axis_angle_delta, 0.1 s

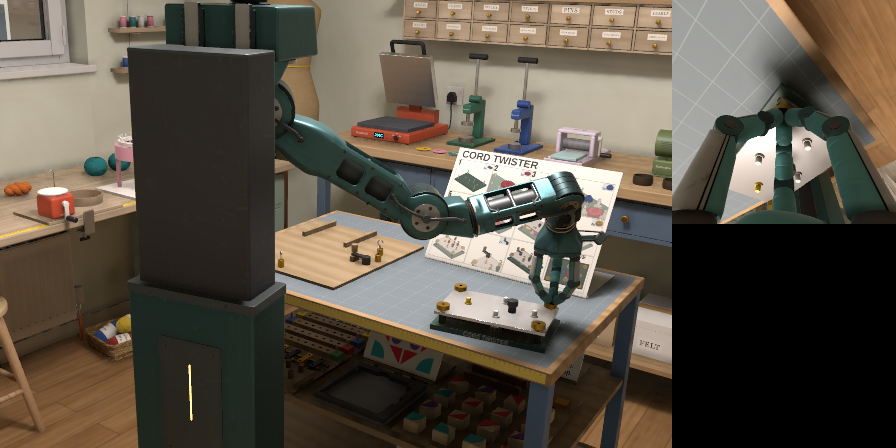R 402 -482 68, 0 0 -100, -100 -7 0, 3, tips 0 -10 152, 9 5 152, -8 5 152. Base. Camera -1104 -643 651, 88 37 -29, 40 -92 2

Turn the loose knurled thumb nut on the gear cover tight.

position: 0.0 0.1 -0.7; rotation: 0.00 0.02 -1.00 27.0; gripper: 0.6; thumb: 0.0 0.0 0.1; index: 0.1 0.0 0.0; middle: -0.1 0.1 0.1
base: 0.0 0.0 0.0
